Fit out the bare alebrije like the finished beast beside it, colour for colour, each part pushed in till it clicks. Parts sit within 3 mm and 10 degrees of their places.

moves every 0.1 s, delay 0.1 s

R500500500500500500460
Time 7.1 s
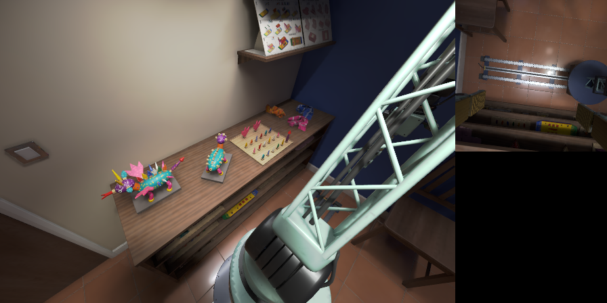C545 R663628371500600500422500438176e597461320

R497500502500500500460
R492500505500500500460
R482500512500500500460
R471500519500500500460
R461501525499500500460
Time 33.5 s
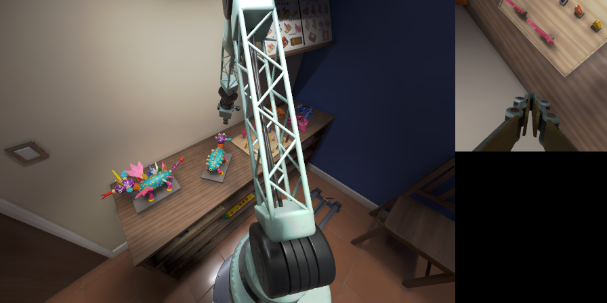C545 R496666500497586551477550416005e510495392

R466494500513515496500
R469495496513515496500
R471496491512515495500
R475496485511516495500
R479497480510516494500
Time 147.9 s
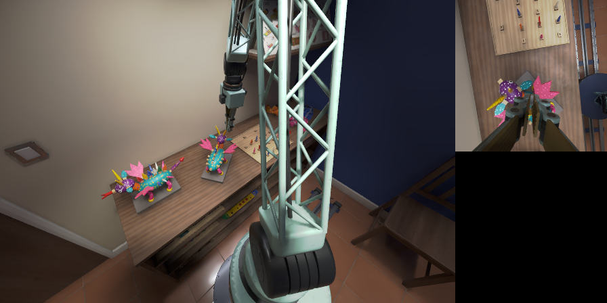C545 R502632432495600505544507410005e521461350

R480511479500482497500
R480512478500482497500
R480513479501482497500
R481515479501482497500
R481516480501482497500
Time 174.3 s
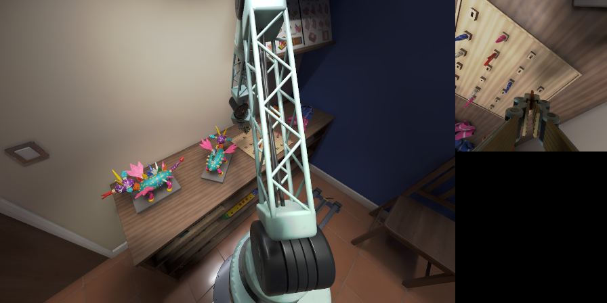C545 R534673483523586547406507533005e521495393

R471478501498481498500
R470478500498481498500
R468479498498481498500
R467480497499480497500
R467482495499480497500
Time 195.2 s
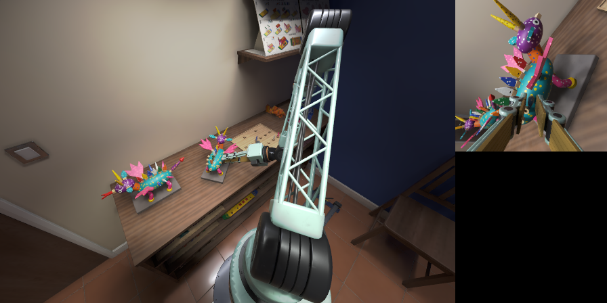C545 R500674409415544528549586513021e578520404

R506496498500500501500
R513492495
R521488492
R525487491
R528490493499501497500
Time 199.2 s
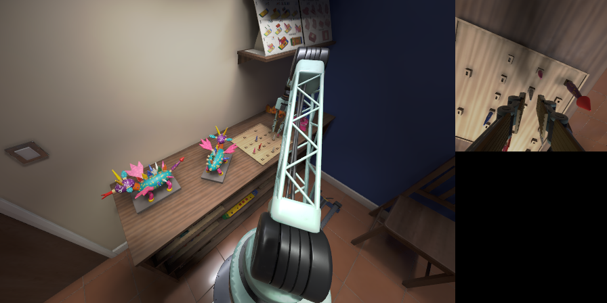C545 R599683497485596478582500443026e580546417

hold
hold
R500504499
R499509498
R497517497
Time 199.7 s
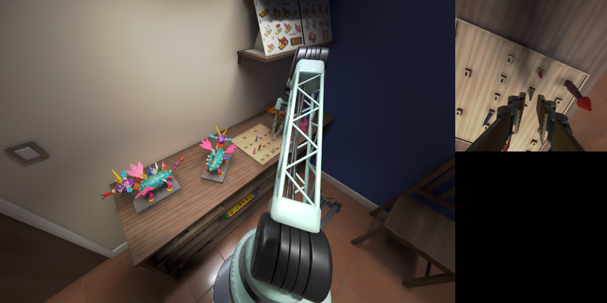C545 R599685497485597479582500443026e580545417

R496522496
R496524495
R497521495
R498514497
R499509498
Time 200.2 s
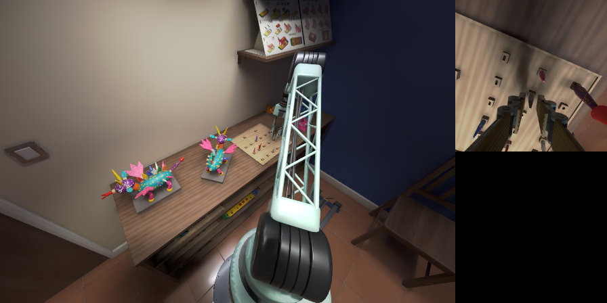C545 R597695495485597478582500443026e580550418

hold
hold
hold
R500500500500500500474
hold
hold
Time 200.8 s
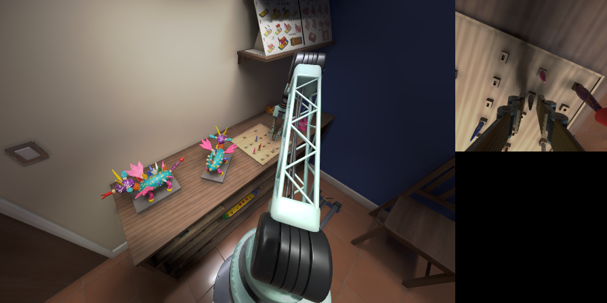C545 R597697494485597479582500443026e580550418

hold
hold
hold
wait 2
R500496500
R500491500
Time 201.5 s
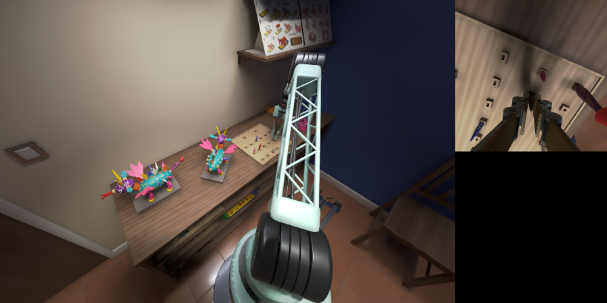C545 R597697494485597479582500443010e580550418

R499485499501499499500
R498483498502499497500
R495483493504498493500
R491485486506497489500
R486485479508495486500
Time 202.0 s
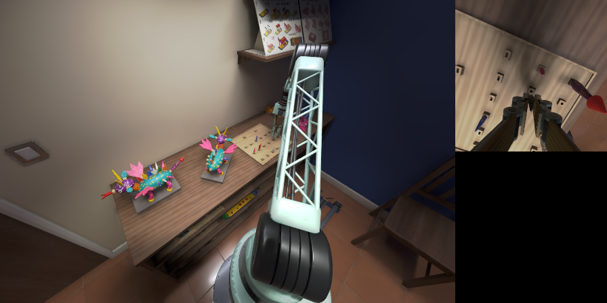C545 R597691494488597481583499444010e577540415

R482485473509494485500
R478487468509493486500
R475487464510493487500
R473488460510493491500
R471489457510493495500
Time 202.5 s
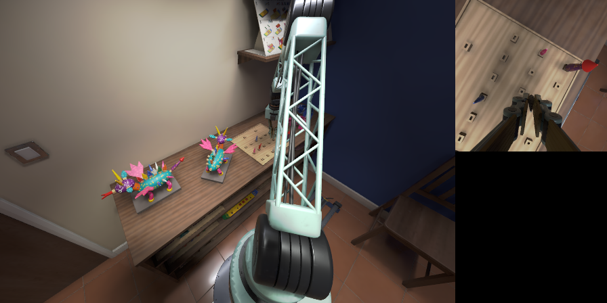C545 R587684478515599501587488452010e559510403

R469493456508493501500
R468496455506494505500
R469499456505495508500
R468501457505495510500
R466504458505494510500
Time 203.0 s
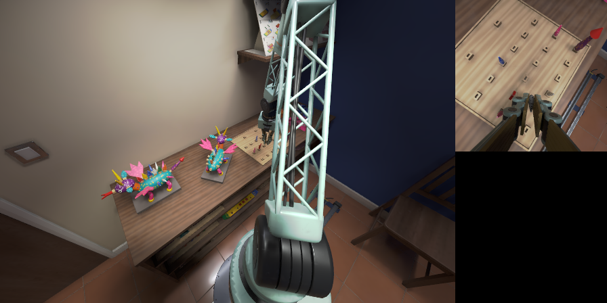C545 R569680456513597521592496461010e551491388

R465507457505494510500
R462511454505494510500
R461510454505494511500
R462507456504493513500
R463505458504491515500
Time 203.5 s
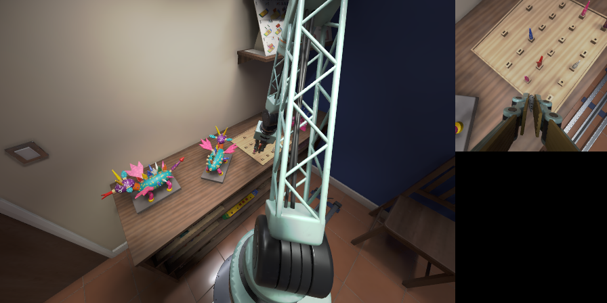C545 R551680434495595532595515472010e551485382

R466503462502490517500
R470501467500489518500
R474499470498488519500
R477497472498488519500
R478496474498488518500
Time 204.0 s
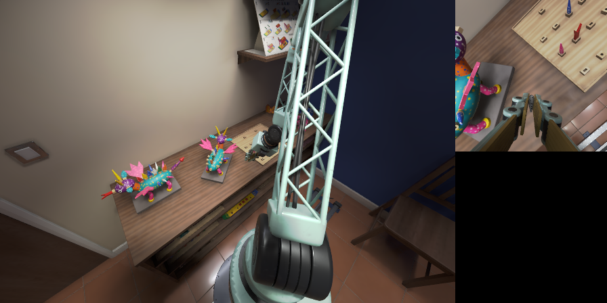C545 R533680415466588533591539488010e561488383

R478494475497489518500
R476493475497489518500
R473491476498489518500
R467490482500490518500
R463489489501492517500
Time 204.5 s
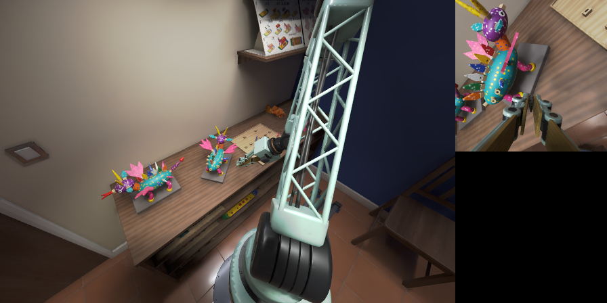C545 R519675400436574521576565502010e574495386

R463491499502495516500
R468495506503497513500
R478499510503499509500
R487503509502501506500
hold
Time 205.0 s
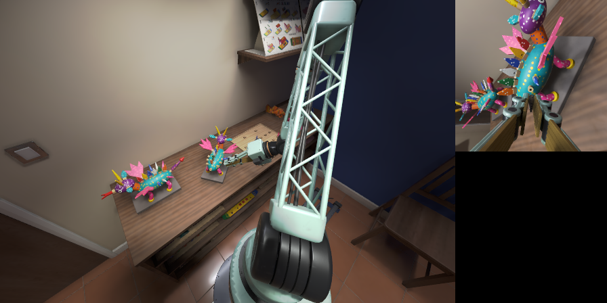C545 R501671398420557516559580510010e572505395

R500504505
hold
hold
hold
hold
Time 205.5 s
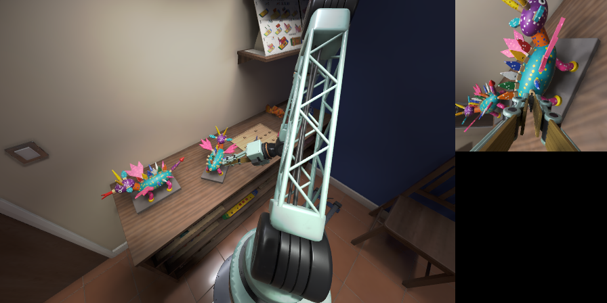C545 R500671400418555518557582510010e573508398

R500501501
R499501501
R498502501
R497502501
R498502502
R498502502
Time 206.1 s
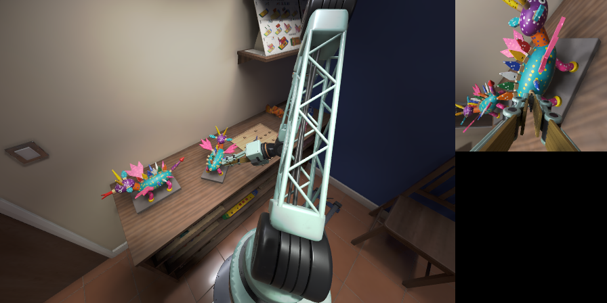C545 R499672400418555518557582510010e572508398

hold
hold
hold
R498501501
R497502502
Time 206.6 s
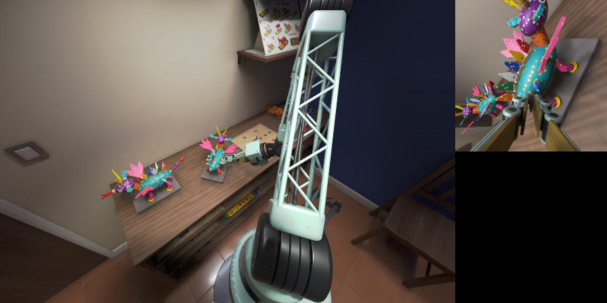C545 R498673401418555518557581510010e571509399

R496503503
R496503502
R497503501
hold
hold
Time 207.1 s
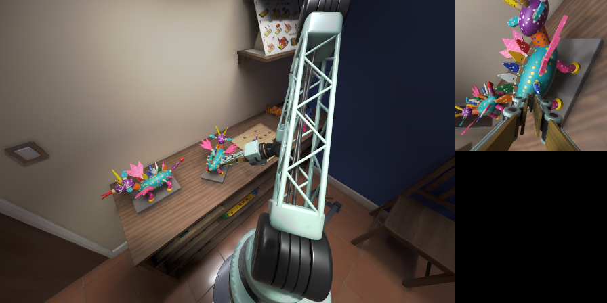C545 R497674402418555518557582510010e570510400

R501500500
R502499499
hold
hold
R502499499500499500500
